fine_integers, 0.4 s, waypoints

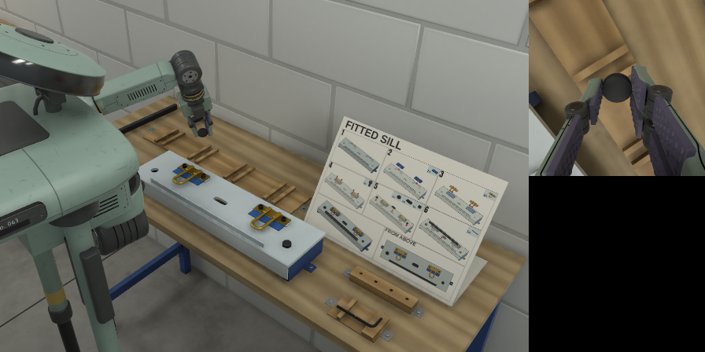R 667 293 111, 27 19 -94, 90 -39 18, 27. Base. Camera -156 -898 976, 54 60 -59, 75 -67 1
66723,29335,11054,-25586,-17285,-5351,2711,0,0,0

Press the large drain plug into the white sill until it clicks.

51093,27406,14997,-26011,-17580,-1256,1653,-13,11,0
